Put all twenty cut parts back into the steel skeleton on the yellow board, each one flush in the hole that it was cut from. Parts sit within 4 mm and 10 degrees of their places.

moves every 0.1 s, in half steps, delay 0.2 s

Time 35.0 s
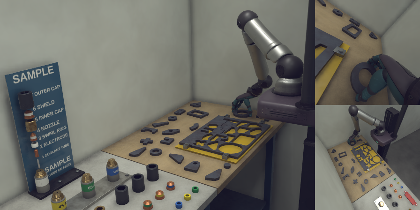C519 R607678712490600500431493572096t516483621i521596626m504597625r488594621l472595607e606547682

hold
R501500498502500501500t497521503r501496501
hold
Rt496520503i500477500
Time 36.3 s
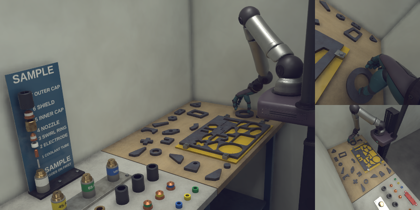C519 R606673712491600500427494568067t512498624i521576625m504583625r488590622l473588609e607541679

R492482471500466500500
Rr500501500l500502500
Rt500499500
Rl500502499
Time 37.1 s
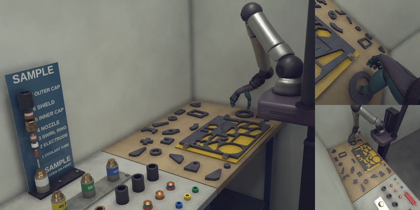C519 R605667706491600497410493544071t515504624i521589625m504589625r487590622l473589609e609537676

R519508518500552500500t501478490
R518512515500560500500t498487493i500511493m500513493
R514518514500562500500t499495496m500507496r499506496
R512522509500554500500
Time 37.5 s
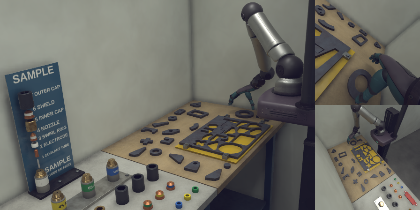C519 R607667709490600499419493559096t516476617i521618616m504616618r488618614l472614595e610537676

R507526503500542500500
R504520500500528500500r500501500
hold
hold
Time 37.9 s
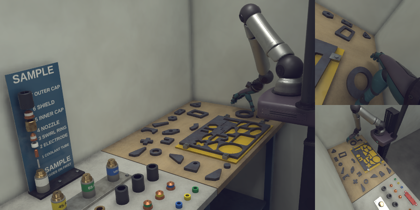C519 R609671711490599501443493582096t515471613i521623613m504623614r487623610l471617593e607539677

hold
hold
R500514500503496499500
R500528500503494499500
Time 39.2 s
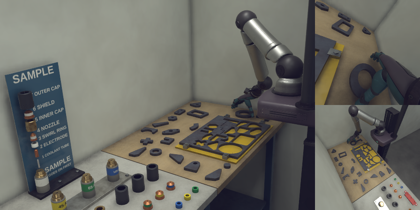C519 R609678711491600503446493584096t515471613i521623613m504623614r487624611l471617592e604546681

Rt500502502i500488506m500488505r500488505l500490506
Rt500494495i500487504m500488503r500488503l500490505
Ri500488502m500489501r500490501l500491504
Ri500489501m500487501r500487500l500498501
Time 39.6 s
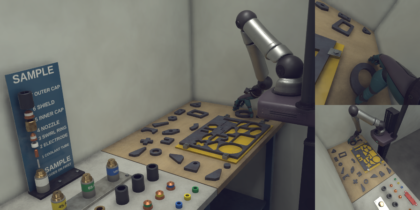C519 R609678711491600503446493584096t515478619i521608623m504609624r487608620l472601604e604546681

Rt500501500i500500501m500500501r500494500l500502499
Rt500508505i500499501m500501501
Rt500516508i500494501m499500500
Rt501522509i500487501m500494500
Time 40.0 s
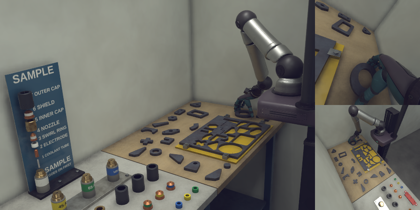C519 R608678711491600503446493584096t515471613i521595626m504596626r487594621l472595607e604546681

Rm500495500
Rt500517505i499488501
Rt500517504m500496500
Rt499514503i499485501m500494500
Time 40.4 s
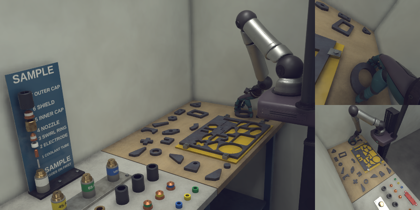C519 R609678711491600503446493584096t515480619i521595626m504596626r487594622l473593608e604546681

Rt498512502i499483501m500493500
Rt498511502
hold
R500498500t497511502
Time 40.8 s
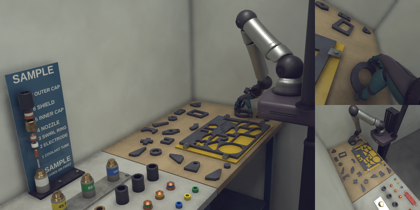C519 R609678711492600502446494584096t517485621i521597626m504598626r487595621l473593608e604546681

R500488500
R500476500501498503500
R501466498501490503500t497510502i500483502
R502460494502478501500
R501456492502466501500t497509501i500482502m501492500
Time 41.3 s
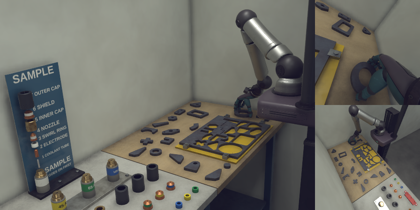C519 R608677711491600502446493584096t516485621i521597626m504598626r487595622l473594608e604545680

R498456489502458501500
R496466481500454500500t502516503i499491498m500492499r500495500l500498501e518478487
R493474474500450500500t502517503i500495498e510484491
R494484472498458499500t502497501i500511498m499500500e504492495
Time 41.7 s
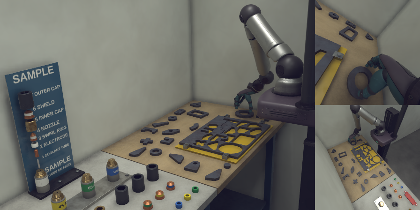C519 R608670710490600501433492573078t513493622i521580628m504591626r487595622l473594607e608539677

R494490481499474502500t501501499e503496497
hold
Rm500501500
R501498498500500500500t500501500
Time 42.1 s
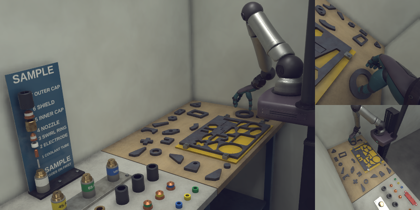C519 R607667706491600499417493555072t515500625i521586625m504588625r487590621l473592608e610537676

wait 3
Rt500499500i500502500m501501500
Rt500495500i501506501m501504500r500489498l500496501
Rt500490500i502511501m501510501r501468488l503475502
Rt500487499i502510500m502514500r502454465l506452485
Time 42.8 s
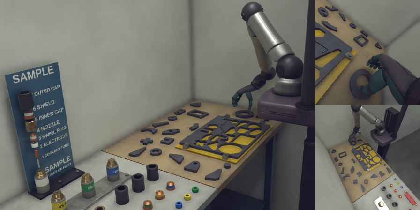C519 R607667706490600499416493554071t515504624i521590625m504589625r487590621l473592608e610537676

Rt500489498i502509498m502513499r502464451l506454462
Rm501508499r502484459l503475452
hold
Rt500499500
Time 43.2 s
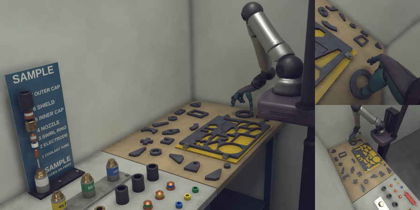C519 R607667706490600499416493554096t515491624i523601626m506603625r489543587l478543593e610537676

Rl500501497
Rl501500498
R503498497500502500500t500513502i500495500m500492500l501500499
R507498492501510498500t500517501i500490500m500488500
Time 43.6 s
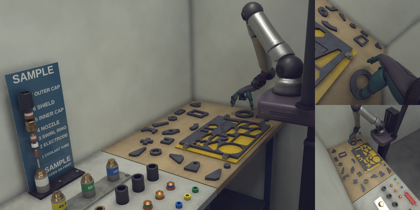C519 R607667706490600499416493554096t515488623i523602626m506606625r490540566l478539561e610537676

R510500485501522498500t500515501m500488500
R512502481501538496500t500510500m500488500
R515502478500552494500t500506500i500493499m500488500
R515504478498560493500i500501500m500499500
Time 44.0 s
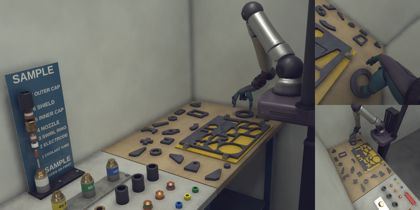C519 R607667705491600499419493558075t515503624i523592627m506595625r490540566l479539560e610536675

R515504478498562493500t500510499i500497500m500499500r500500499l500501499
R514508480498562493500t500502500i500496500m500496500r499500500
R515510482498560493500i500497500m500495500
R513514483498558493500i500497500m500496500
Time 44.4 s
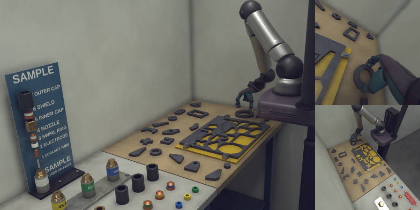C519 R610667702494600501441496581064t515511624i523590626m506589625r490540566l479539560e606534672

R512518485497556492500t500504500
R508520490498546495500t501513499i500495500m500495499r501500497l500500498
R504520495497534497500t500502500i501500500m500498500r501500500l500499500
R503514499499518497500t500495500i500499500m500501500
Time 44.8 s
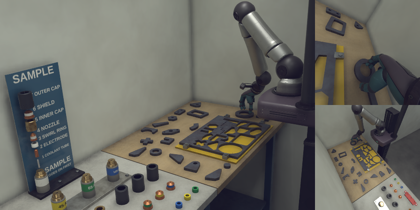C519 R612670699498600501472499596057t515512624i523585626m506583625r489540566l479540559e597535667

hold
hold
hold
R501498498500502500500t500501500m500499500
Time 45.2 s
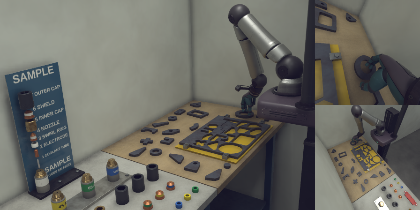C519 R612672698500600500487500599054t515514624i524584626m506582625r490540566l478539559e592538666

R501500498500506500500t500505500i500490499m500495500
R498502499500510500500
R500514500t500505500i500495500m500495500
R500522500t500504500i500498500m500495500
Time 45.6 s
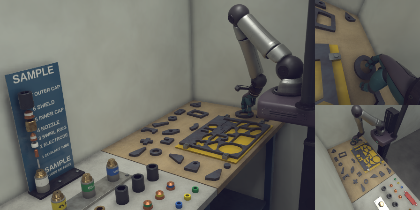C519 R612672698500600500489500599050t515514624i523578625m506580625r490540566l479539559e591538665

R503526499t500504500m500495500
R500522500t500502500m500499500e482530513
Rt500510498i500494499m500496499r500500498l500501499
R501506498t500503500i500499500m500499500r499500500l500501500
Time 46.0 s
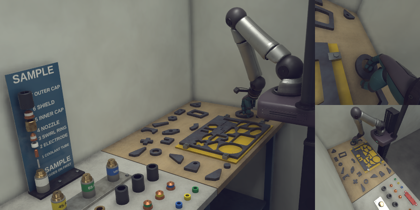C519 R612676699500600500492500600040t515519624i523574625m506574625r490540566l479539559e589541667

Rt500509499i500496500m500495499r500500498l501501499
Rt500496501i500503501m500501501r500500501l501500501
hold
hold
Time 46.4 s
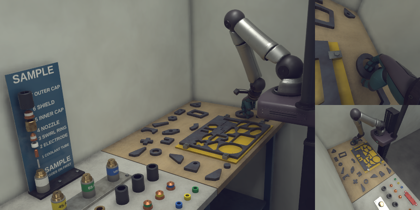C519 R612677698500600500492500600030t515526624i523570625m506571624r490540565l479540558e587544668

Rt500511500i500488500m500488500
R502498501
Rt500512500i500486500m500487500
Rt500505498i500497498m500498498
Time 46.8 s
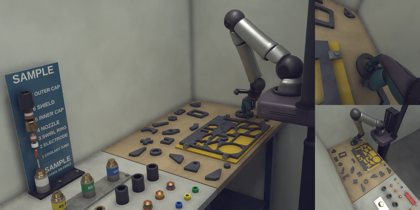C519 R612677698500600500492500600033t515523625i523571626m506571626r490540566l479539559e587544668

Rt502519493i499492496m500493495r500500498l500500498
Rt503529487i498488494m499489493r500500497
Rt502523491i498489496m500490495l500500497
Rt502523492i498487497m499488496r500500497
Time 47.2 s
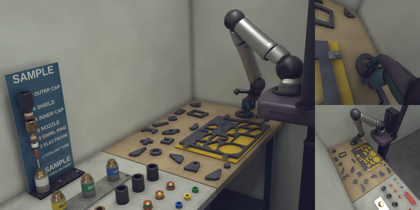C519 R612677699500600500492500600019t516530624i524564625m506564625r490540565l479539558e587544668

Ri498487496r500500497l501501498
Rr500500497l501501498
hold
Ri499489496m500489495r500500497l500500498
R501496498
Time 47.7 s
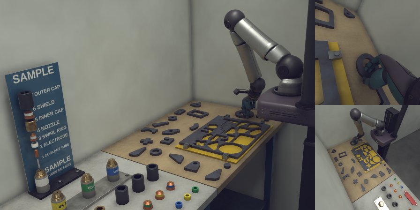C519 R612677699500600500492500600018t515530624i523563625m506563625r490540560l479540555e587544668

R501492498t503524491l500500498
R501486498r499501498l500501498
R503482499
R503478499
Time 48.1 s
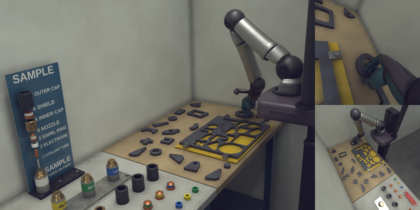C519 R612677699500600500492500600018t516530624i524563625m507563625r491540558l479540553e587543667

R503478499t502527489i498486495m499487494r500502499l500501499
R503480499t503529488i497484494m499485493
R501484498502500501500t503532486i497482494m499483492
R500488500r500501500
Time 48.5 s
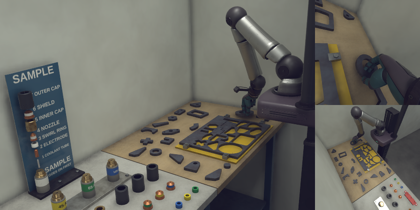C519 R612674699500600500492500600018t516531624i524564625m507564626r490541556l478541551e589540666

Ri498482493
Rm498482491
hold
hold
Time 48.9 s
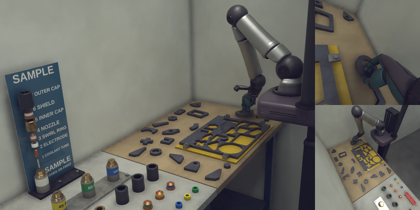C519 R612673698500600500492500600017t515532623i523564626m507564626r490543556l478542551e590538664

R502494501496500500500
R502488501489500500500
R501482503479500498500
R501478503473498498500
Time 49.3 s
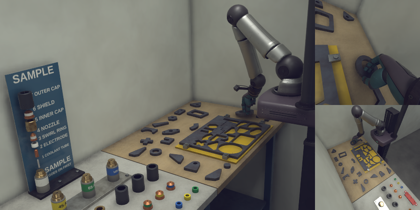C519 R612672698500600499492501600017t515531624i523563625m507564626r490543556l478542551e590538664

R501476503469496497500
R501474503469492497500
R501474503470490495500
R501476503470488495500
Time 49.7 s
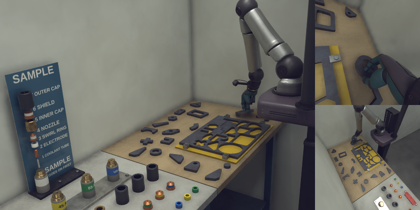C519 R612669698501599483491517598017t515532624i523563625m507564626r490543556l478542551e600530663

R501478503472488496500
R501478503472488496500
R501480503472488496500
R499480502470486495500
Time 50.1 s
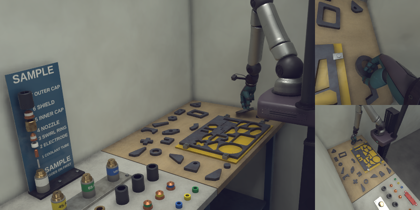C519 R612666698505595468486532594017t515531624i523563625m507564626r490543556l478542551e618524665

R499480502469484492500
R497480501467482492500t505531486i499487495
R498480499465482491500
R496480499463480490500
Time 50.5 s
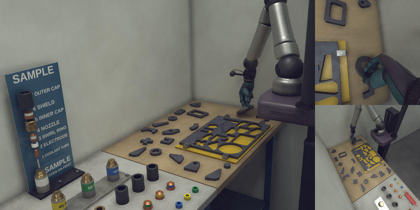C519 R612662698513586451480551584016t515532624i522561624m507564626r490543556l478542551e634524669

R497476497464478488500
R496468494468474488500
R496454494475472488500t502520491i498485495m499492497
R497444490482472491500t501513494e505496493
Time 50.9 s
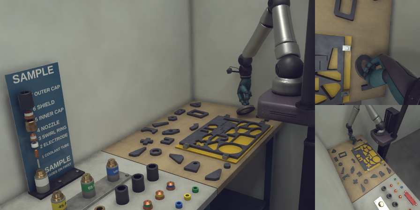C519 R612659698525573436474568569000t518549617i523557623m506551619r490543556l478542551e640528673

R499440491489474496500t497486507i501502502m501508506r500497510l501497509e507484481
R501458492494484498500t498488506i500503501e506486483
Rt499501501i499496499m501502502r500499506l500498505
Rt499495502i500501500m500503501r500500502l500500502
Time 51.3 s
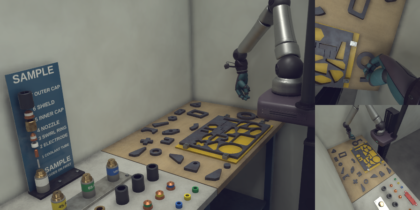C519 R612649697538565434467576556000t517547620i524558625m505552622r490540561l479540555e641528673

R501498498t500504499i500497499m500498499r500500499l500500499
Rt499489502i501504501m500505501r500500501l500500501
R501502496506502502500t500479502i500515501m500517501
R502506494515506506500t500478502i500517501m500518502
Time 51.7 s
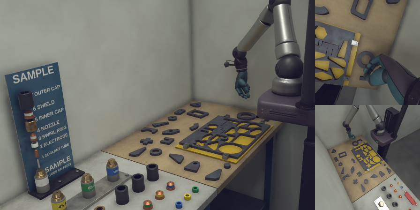C519 R612648696540564435467576555000t515543622i523556624m506555624r490540565l479539559e641527672

R505512491525512507500
R506516490534516511500
R505520487540520513500m500501500
R506524485541520516500
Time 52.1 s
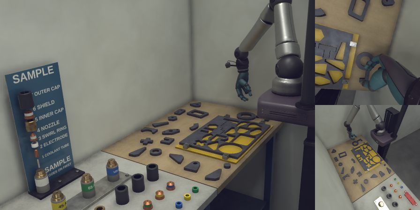C519 R612650696535571439467570563037t515521625i523573625m506573626r490540566l478539559e641525669

R506530483541520516500
R506534483542520514500
R504532484538518512500
R502528484532514512500
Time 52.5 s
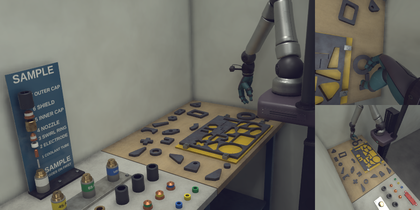C519 R612655695522586455471550582038t515520625i523574625m506573626r490540566l478539559e638520662

R501524485526512510500
R501524485526512510500
R501528485532516512500e340542477
R503532486538518512500e339566485
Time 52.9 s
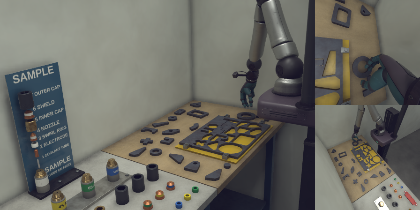C519 R612660692513594470476532591038t515520625i523574625m506573626r490540566l478539559e621518657

R509534488539518511500e353582499
R510534491537516510500e374590510
R508532490529512509500
R506528490521508506500
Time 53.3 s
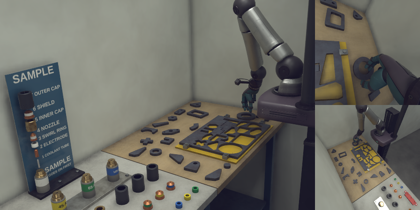C519 R612666691504599489484512598038t515520625i523574625m506573626r490540566l478539559e595527655

R505518493
hold
hold
hold
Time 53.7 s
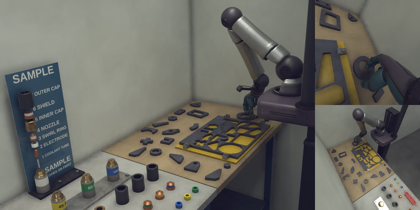C519 R613671690500600500488500599038t515520625i523574625m506573626r490540566l478539559e582540658

R500512500
R500524500
R500532500
R503530499499502502500
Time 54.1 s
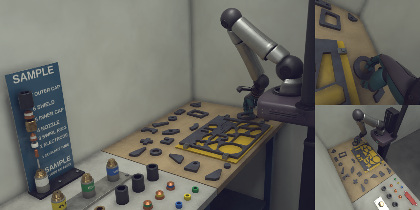C519 R613672690500600500488500599038t515520625i523574625m506573626r490540566l478539559e581541658

R503524499
R503518499
hold
hold
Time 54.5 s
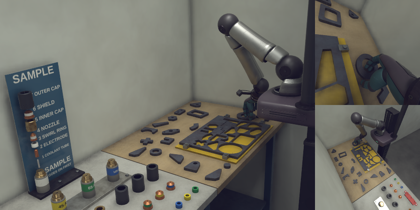C519 R612677690500600500489500599038t515520625i523574625m506573626r490540566l478539559e579547662

hold
hold
Rm500501500
hold
R502502501
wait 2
Rt500507500i500495500m500495500
Rt500513500i500489500m500488500
Ri500489500
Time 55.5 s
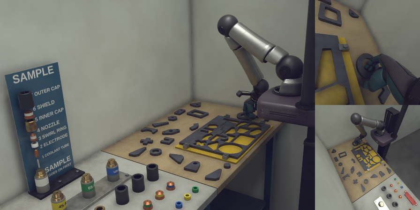C519 R612678690500600500489500599039t515520625i523573625m506573625r490540566l478539559e578549663

Rt500514499i500488500m500489500
Rt500506498i500499500m500498499
Rt502519493i499494497m500493496r500500498l501501498
Rt503532486i498489494m499488493r500500497
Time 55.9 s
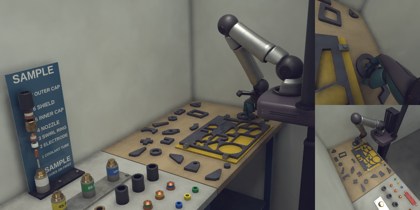C519 R612677690500600500489500599020t515528625i524563626m506563626r490540566l478539559e579548663

Rt504533485i498487494m499486492l501500497
R502500501t504534485i498484494m499484492r500500497l500500498
Rt504533486r500500497l500500498
Rr500500497l500500498
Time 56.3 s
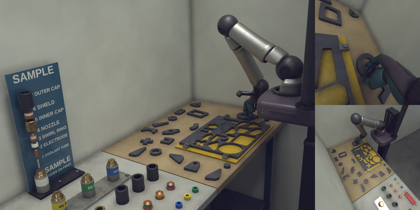C519 R612678690500600500489500599018t515531624i523563624m506563625r490540563l479540557e578549663

Rm498484493r500500497l501501498
hold
Rr500501497l500501498
hold
R503496499496500499500
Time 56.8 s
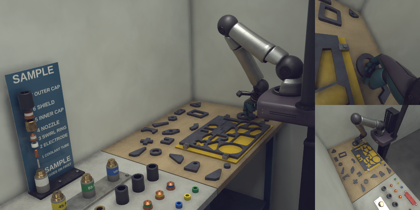C519 R612678690500600500489500599017t515531624i524563624m506563625r490540559l479541554e578549663

R501494498494500500500r499501499l500501498
R498490499487504499500
R496484500485508499500
R492480499482514497500r500502499
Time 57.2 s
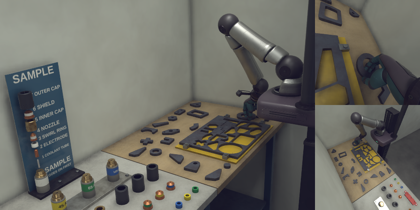C519 R612677690500600497489503599017t515531624i524563625m506563625r490541557l478541552e579548663

R490478498479518498500
R487478495477520500500
R485478494474522501500
R482478491474526501500
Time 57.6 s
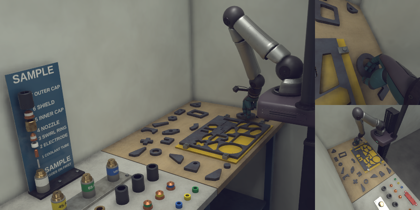C519 R611675690500599488496512599017t515531624i524563625m506563625r490543556l478542551e584539660

R479478488474530501500
R476478480475532503500
R473480475477534504500
R469482469481538506500
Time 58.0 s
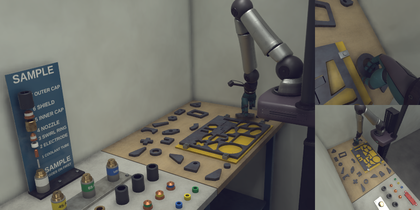C519 R607671687496596472512528595017t515531624i524563625m506563625r490543556l478542551e593530657

R467486464483540504500
R466490461488544504500
R466494461492544503500
R469496464497542501500
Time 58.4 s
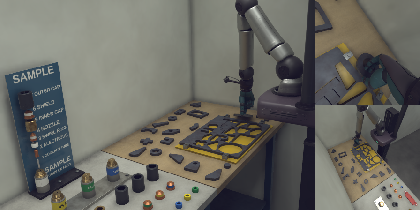C519 R601669682486592463532539586017t515531624i524563625m506564625r490543556l478542551e597525654

R474498467500534500500
R478496472501524498500
R483496476503514499500
R484492479
